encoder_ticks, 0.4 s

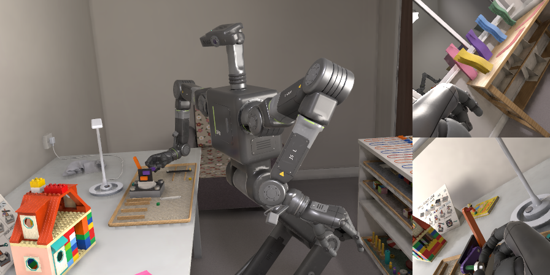R joints -1 99 -79 99 65 72 82, 243 -439 116, 43 86 -26, 90 -44 3, 4, tips 18 33 107, 19 59 108, 7 45 63, -10 43 56, -22 42 51. L joints 8 119 -62 126 62 -89 158, 46 622 170, -37 25 -89, 52 -74 -42, 35, tips 15 -12 124, 15 -81 125, 7 -44 74, -10 -41 66, -22 -39 60. Torso joints 283. Base. Camera 665 1324 696, -35 -90 -24, -92 38 -7
2033,3170,1149,3179,2791,2870,2977,4,18,33,107,19,59,108,7,45,63,-10,43,56,-22,42,51,2136,3405,1341,3482,2759,1034,3843,35,15,-12,124,15,-81,125,7,-44,74,-10,-41,66,-22,-39,60,283,0,0,2048

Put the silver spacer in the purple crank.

2034,3174,1150,3188,2796,2863,2969,0,18,37,104,20,53,105,7,45,63,-10,43,56,-22,42,51,2136,3405,1341,3482,2759,1034,3843,35,15,-12,124,15,-81,125,6,-44,73,-10,-41,65,-21,-39,60,283,0,0,2048
